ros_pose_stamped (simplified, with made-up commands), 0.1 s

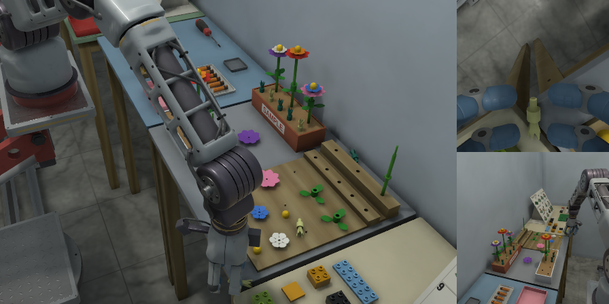R 495 -659 25, 0 1 -100, 56 83 1, 23, tips 18 -19 131, 18 20 131, -18 19 130, -18 -19 131. Base. Camera 282 -1105 734, 33 69 -64, 90 -43 0
pose: {position: {x: 0.4949, y: -0.6592, z: 0.0246}, orientation: {x: 0.295, y: 0.955, z: 0.006, w: 0.001}}
gripper: {position: 0.0229}
thumb: {thumb_x: 0.0181, thumb_y: -0.0192, thumb_z: 0.1307}
index: {index_x: 0.0184, index_y: 0.0196, index_z: 0.1310}
middle: {middle_x: -0.0184, middle_y: 0.0190, middle_z: 0.1305}
ring: {ring_x: -0.0184, ring_y: -0.0189, ring_z: 0.1306}
base: {forward: 0.0000, left: 0.0000, turn_left: 0.000}

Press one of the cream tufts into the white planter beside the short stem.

pose: {position: {x: 0.4958, y: -0.6597, z: 0.0046}, orientation: {x: 0.295, y: 0.955, z: 0.005, w: 0.001}}
gripper: {position: 0.0226}
thumb: {thumb_x: 0.0181, thumb_y: -0.0191, thumb_z: 0.1307}
index: {index_x: 0.0184, index_y: 0.0195, index_z: 0.1310}
middle: {middle_x: -0.0184, middle_y: 0.0194, middle_z: 0.1306}
ring: {ring_x: -0.0184, ring_y: -0.0195, ring_z: 0.1308}
